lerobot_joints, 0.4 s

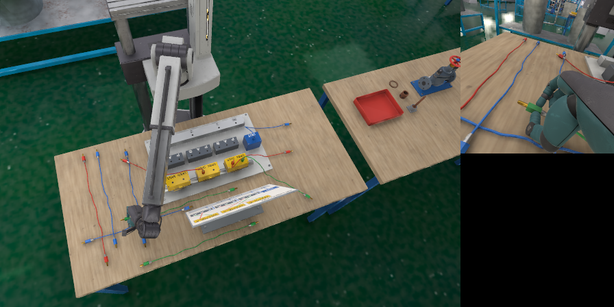R joints 24 75 294 146 105 -11, 605 -400 832, -6 -44 -90, -100 8 3, 0, tips 18 35 105, 19 57 103, 7 32 75, -8 28 68, -16 31 59. Torso joints 708. Base. Camera 1043 -196 2276, -38 23 -90, 35 93 9
{"j1.pos": 24.4, "j2.pos": 74.5, "j3.pos": 294.4, "j4.pos": 146.0, "j5.pos": 105.3, "j6.pos": -10.9, "grip.pos": 0, "thumb_x.pos": 17.9, "thumb_y.pos": 34.9, "thumb_z.pos": 105.2, "index_x.pos": 19.4, "index_y.pos": 57.2, "index_z.pos": 103.2, "middle_x.pos": 6.6, "middle_y.pos": 31.8, "middle_z.pos": 74.6, "ring_x.pos": -7.8, "ring_y.pos": 28.4, "ring_z.pos": 67.5, "little_x.pos": -16.2, "little_y.pos": 30.5, "little_z.pos": 58.5, "t1.pos": 708.3, "forward.pos": 0.0, "left.pos": 0.0, "turn_left.pos": 0.0}

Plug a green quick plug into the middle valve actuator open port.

{"j1.pos": 24.5, "j2.pos": 75.2, "j3.pos": 293.1, "j4.pos": 145.7, "j5.pos": 105.5, "j6.pos": -11.1, "grip.pos": 0, "thumb_x.pos": 18.9, "thumb_y.pos": 46.1, "thumb_z.pos": 98.2, "index_x.pos": 21.4, "index_y.pos": 46.2, "index_z.pos": 97.1, "middle_x.pos": 6.6, "middle_y.pos": 33.0, "middle_z.pos": 70.4, "ring_x.pos": -8.7, "ring_y.pos": 28.5, "ring_z.pos": 62.7, "little_x.pos": -16.2, "little_y.pos": 30.4, "little_z.pos": 57.0, "t1.pos": 708.3, "forward.pos": 0.2, "left.pos": -0.1, "turn_left.pos": 0.0}
